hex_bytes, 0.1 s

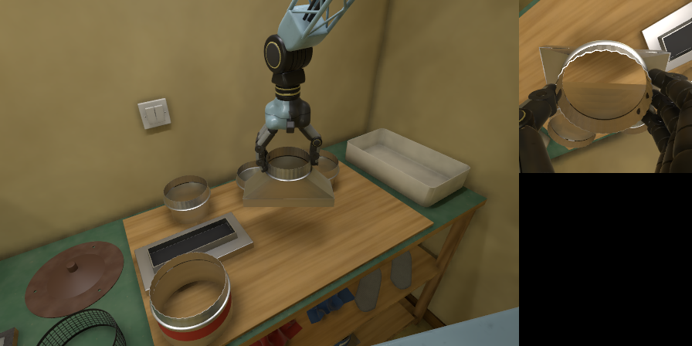R 59 431 691, 1 100 -1, -100 1 6, 117, tips 0 -72 176, 30 62 178, 0 68 179, -30 59 178. Camera 709, -2 57 82, 100 4 0

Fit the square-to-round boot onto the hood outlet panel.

84B91E82D7F2805764554800800800800800800800800800800800800
